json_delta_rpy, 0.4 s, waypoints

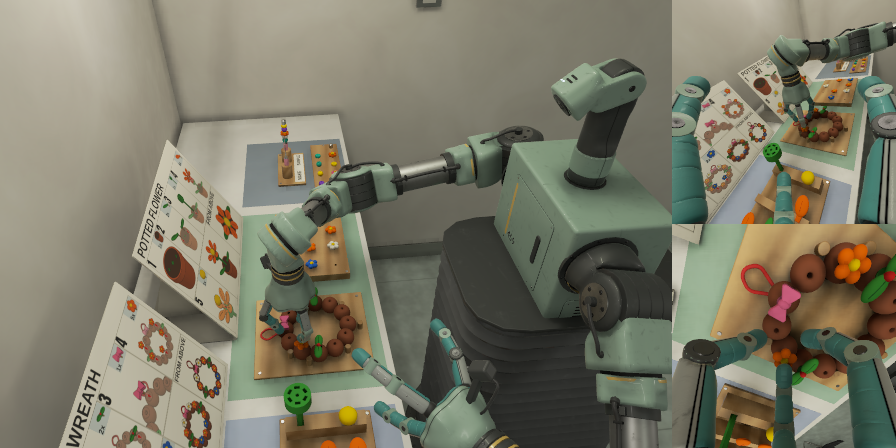R 554 27 71, 0 0 -100, -100 0 0, 38, tips 0 -27 146, 23 14 147, -23 14 147. L 407 290 294, 52 -85 -7, -82 -52 23, 142, tips 0 82 147, 71 -41 147, -71 -41 147. Base. Camera 515 683 871, -6 -77 -63, -100 9 -1

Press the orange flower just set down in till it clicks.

{"right": {"position": {"x": 0.0, "y": 0.0, "z": -18.0}, "rotation": {"roll": -0.2, "pitch": 0.0, "yaw": 0.0}, "thumb": {"thumb_x": 0.0, "thumb_y": 0.3, "thumb_z": 0.0}, "index": {"index_x": -0.4, "index_y": -0.3, "index_z": 0.0}, "middle": {"middle_x": -0.4, "middle_y": 0.1, "middle_z": 0.0}}, "left": {"position": {"x": -0.1, "y": 0.2, "z": 0.1}, "rotation": {"roll": 0.0, "pitch": -0.1, "yaw": 0.0}}, "base": {"forward": 0.6, "left": 0.9, "turn_left": 0.0}}
